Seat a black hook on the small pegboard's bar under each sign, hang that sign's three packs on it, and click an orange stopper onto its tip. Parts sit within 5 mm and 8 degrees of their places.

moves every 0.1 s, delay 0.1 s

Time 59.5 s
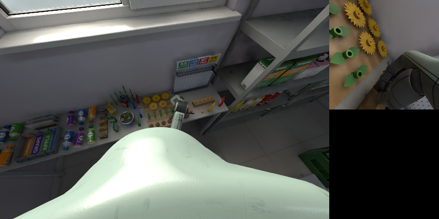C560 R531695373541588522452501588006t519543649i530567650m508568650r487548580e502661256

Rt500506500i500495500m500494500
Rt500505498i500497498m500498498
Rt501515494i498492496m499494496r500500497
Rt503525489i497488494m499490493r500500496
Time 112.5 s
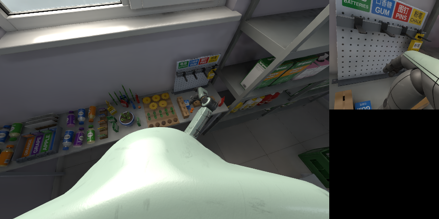C560 R559680385472591531538481591112t519491649i531622650m509621650r486549579e518656272

R490517501492484489500
R489517501492484488500
R489517501493484488500
R489518501493484489500
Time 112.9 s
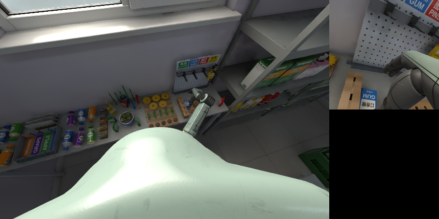C560 R555688385483598514511488599112t519490648i531622650m509622650r486549579e519655276

R489517501493485489500
R491513501495488491500
R494510500496491494500
R497505500498495497500
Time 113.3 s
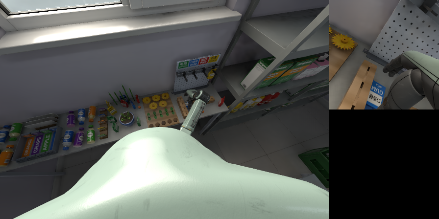C560 R551695385497600502488498599112t519490648i531622650m509622650r486549579e519653280

R499501500
hold
hold
R500505500
R501511500
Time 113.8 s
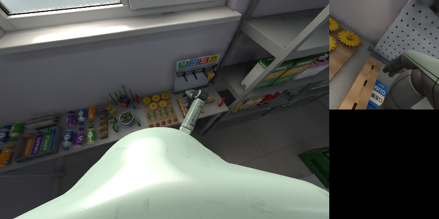C560 R550697385500600500483500599112t519490648i531622650m509622650r486549579e519653281

R501515500
R501517500
R500516499
R500514499
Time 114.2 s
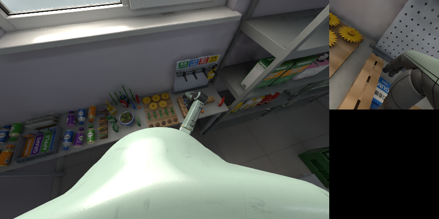C560 R550703385500600500484500599112t519490648i531622650m509622650r486549579e519653281

R500510500
R500507500
R500504500
R500501500500499500500
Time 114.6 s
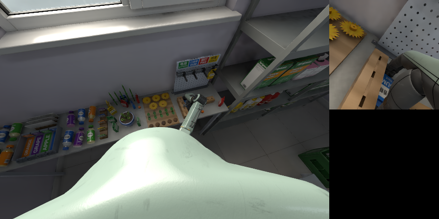C560 R551707385500600500484500599112t519490648i531622650m509622650r486549579e519653281

hold
hold
Ri500499500m500499500
Rt500504500i500496500m500495500
Rt500507500i500493500
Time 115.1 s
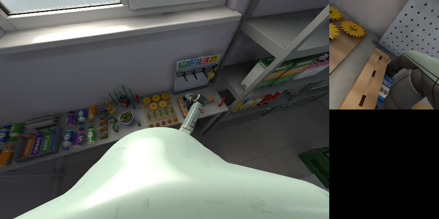C560 R551708385500600500483500599112t519490648i531622650m508622650r486549579e519653281

Rt500505500i500497500m500495500
Rt500504500i500497500m500495500
Rt500504500i500497500m500495500
Rm500496500
